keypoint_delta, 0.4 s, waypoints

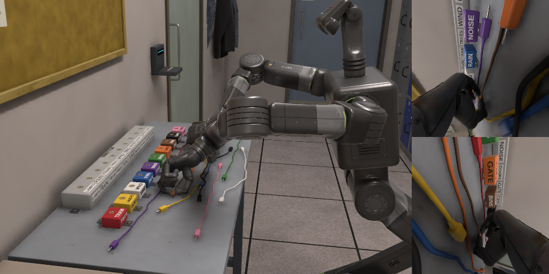R -17 553 1527, 14 67 73, -98 1 18, 1, tips 18 34 106, 18 57 108, 6 43 72, -10 40 64, -21 39 58. L -93 553 1105, -12 67 -73, 99 0 -16, 2, tips 18 -34 106, 19 -57 108, 6 -44 72, -10 -40 64, -21 -39 58. Base. Camera 1376, 0 32 95, 100 -1 0

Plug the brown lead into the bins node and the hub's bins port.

R501499501494501500502500498t500507496i502491494m500500496r500500496l500500496 L500501500496499501505499499t502482489i504518487m500500496r500500496l500499496 B500499500
